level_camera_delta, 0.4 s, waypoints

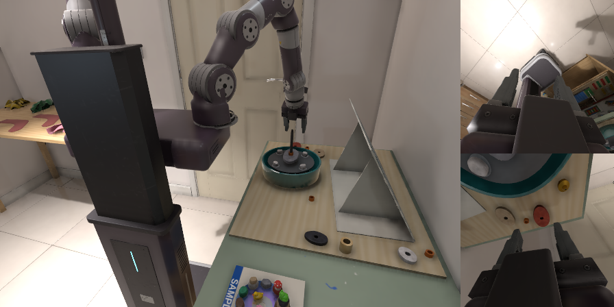R 245 426 997, 14 95 29, -90 0 43, 59. L -518 361 1084, 0 100 0, 94 0 33, 66. Base. Camera 1367, -3 47 88, 100 6 0

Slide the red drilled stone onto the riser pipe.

R525545570511492496500 L500500500500500500500 B500500501
